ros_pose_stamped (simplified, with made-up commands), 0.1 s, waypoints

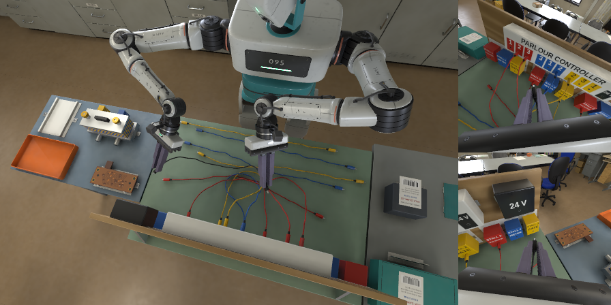R 511 -371 218, 65 -29 -70, -48 -87 -9, 13. L 491 42 272, 69 15 -71, 51 -79 33, 12. Base. Camera 697 63 1096, -32 -19 -93, -25 96 -11
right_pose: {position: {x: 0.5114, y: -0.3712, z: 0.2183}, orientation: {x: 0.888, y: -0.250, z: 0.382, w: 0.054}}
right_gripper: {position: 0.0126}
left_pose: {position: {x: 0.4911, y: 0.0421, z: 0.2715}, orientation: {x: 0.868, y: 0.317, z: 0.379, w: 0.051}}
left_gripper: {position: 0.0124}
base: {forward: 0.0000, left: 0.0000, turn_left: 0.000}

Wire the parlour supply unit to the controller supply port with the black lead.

right_pose: {position: {x: 0.5381, y: -0.3735, z: 0.2273}, orientation: {x: 0.905, y: -0.175, z: 0.387, w: 0.024}}
right_gripper: {position: 0.0000}
left_pose: {position: {x: 0.5061, y: -0.0104, z: 0.2726}, orientation: {x: 0.878, y: 0.274, z: 0.380, w: 0.094}}
left_gripper: {position: 0.0000}
